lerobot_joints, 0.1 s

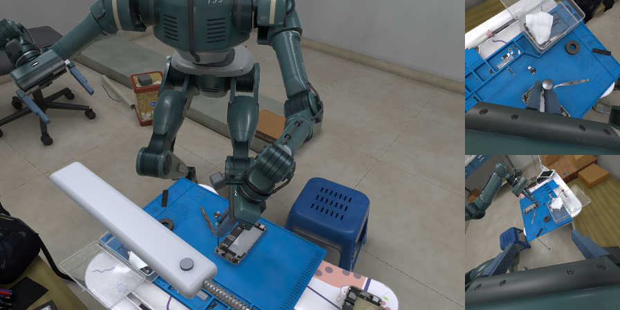R joints 21 52 3 117 -84 84 -13, 435 -238 755, 34 72 -60, 78 -57 -24, 110. L joints 52 19 -30 61 62 -89 -63, 600 150 571, 8 -48 -87, -99 -16 -1, 9. Torso joints 99. Camera 1133 235 1196, -78 -9 -61, -13 99 2
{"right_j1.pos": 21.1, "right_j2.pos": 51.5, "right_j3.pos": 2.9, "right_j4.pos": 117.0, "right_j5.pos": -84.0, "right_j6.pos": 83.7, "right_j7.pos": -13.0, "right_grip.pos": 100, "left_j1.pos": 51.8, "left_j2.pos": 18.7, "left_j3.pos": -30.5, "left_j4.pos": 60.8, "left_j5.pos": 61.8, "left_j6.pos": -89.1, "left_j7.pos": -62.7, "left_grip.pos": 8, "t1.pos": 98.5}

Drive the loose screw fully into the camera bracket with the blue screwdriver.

{"right_j1.pos": 21.1, "right_j2.pos": 51.5, "right_j3.pos": 3.0, "right_j4.pos": 117.0, "right_j5.pos": -84.0, "right_j6.pos": 83.7, "right_j7.pos": -13.0, "right_grip.pos": 100, "left_j1.pos": 44.1, "left_j2.pos": 20.4, "left_j3.pos": -28.4, "left_j4.pos": 75.6, "left_j5.pos": 51.9, "left_j6.pos": -83.6, "left_j7.pos": -33.5, "left_grip.pos": 0, "t1.pos": 98.6}
